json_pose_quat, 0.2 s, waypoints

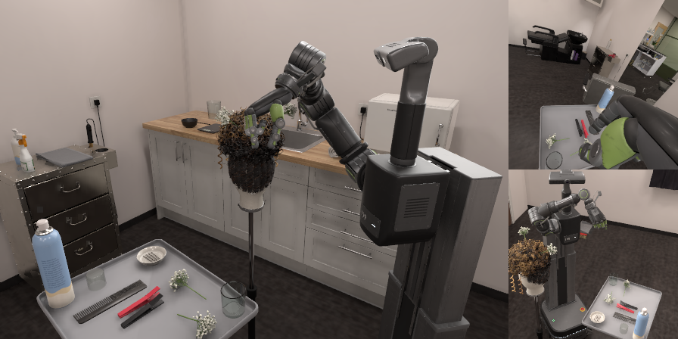R 434 60 1377, 3 35 -93, 100 -6 1, 11, tips 17 32 113, 18 68 113, 6 50 70, -12 46 63, -26 44 58. Camera 575 769 1601, -16 -92 -37, -99 17 0
{"arm": {"position": [0.434, 0.060, 1.377], "rotation": [0.120, -0.715, -0.676, -0.135], "gripper": 0.011, "thumb": [0.017, 0.032, 0.113], "index": [0.018, 0.068, 0.113], "middle": [0.006, 0.050, 0.070], "ring": [-0.012, 0.046, 0.063], "little": [-0.026, 0.044, 0.058]}}

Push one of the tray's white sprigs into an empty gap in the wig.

{"arm": {"position": [0.465, 0.077, 1.336], "rotation": [0.082, -0.679, -0.723, -0.103], "gripper": 0.000, "thumb": [0.018, 0.043, 0.109], "index": [0.020, 0.054, 0.110], "middle": [0.006, 0.050, 0.069], "ring": [-0.012, 0.046, 0.062], "little": [-0.026, 0.044, 0.057]}}
